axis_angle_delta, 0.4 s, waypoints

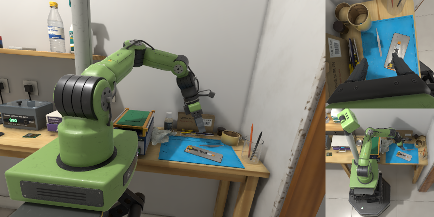R 374 350 861, 40 3 -92, 6 -100 0, 70. Camera 236 -391 1151, -5 96 -29, 99 8 7

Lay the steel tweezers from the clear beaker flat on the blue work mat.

position: -0.5 0.0 1.9; rotation: -0.07 1.00 0.00 3.7
